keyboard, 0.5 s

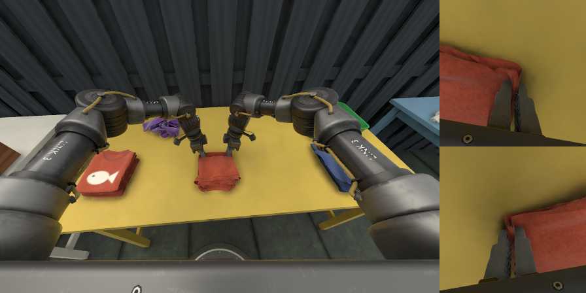R 43 597 463, -20 97 -12, 8 -10 -99, 7. L -85 598 454, 22 97 -8, -9 10 99, 6. Base. Camera 1419, 0 76 65, 100 0 0

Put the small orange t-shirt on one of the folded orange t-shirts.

R> d1 r43 s12 x1 L> d1 r44 s15 x1
